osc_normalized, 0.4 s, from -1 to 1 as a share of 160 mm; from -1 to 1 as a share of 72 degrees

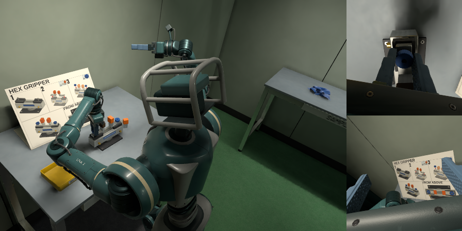R 438 -236 511, 88 44 -18, 37 -88 -31, 110. L 501 -33 104, 0 -1 -100, 95 -30 0, 25. Base. Camera -244 567 916, 39 -71 -58, -80 -57 16

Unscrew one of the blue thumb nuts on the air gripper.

[0.000, 0.000, 0.000, 0.000, 0.000, 0.000, -1.00, -0.001, -0.001, 0.002, -0.004, 0.000, 0.367, 0.64, 0.000, 0.000, 0.000]
